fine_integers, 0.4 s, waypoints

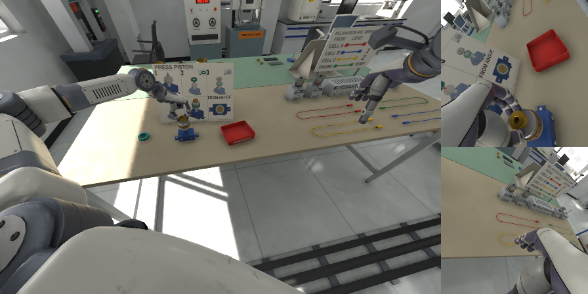R 593 -195 1138, 0 0 -100, 100 0 0, 96, tips 15 -12 123, 21 106 124, 4 106 125, -13 107 122, -28 104 102. L 570 402 948, -1 0 -100, -86 51 1, 23, tips 14 -28 124, 24 -67 125, 6 -65 125, -10 -40 60, -20 -39 54. Head 22 49. Camera 123 30 1371, 61 25 -75, 37 -93 0
59333,-19534,113782,-22203,-22217,0,9600,1495,-1202,12307,2111,10564,12424,395,10632,12533,-1254,10667,12163,-2814,10435,10223,56962,40230,94804,15590,-27206,-112,2327,1402,-2785,12397,2393,-6676,12478,578,-6549,12489,-957,-3958,5975,-2042,-3902,5406,3828,8516

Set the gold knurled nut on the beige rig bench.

59312,-19556,113778,-22223,-22203,1,9600,1492,-1200,12307,2112,10562,12425,393,10631,12533,-1256,10666,12164,-2815,10434,10224,57010,40075,94950,23640,-20652,-26,1000,1684,-3277,12274,2268,-6437,12406,582,-6307,12395,-1003,-4143,5742,-2055,-4005,5179,3829,8516
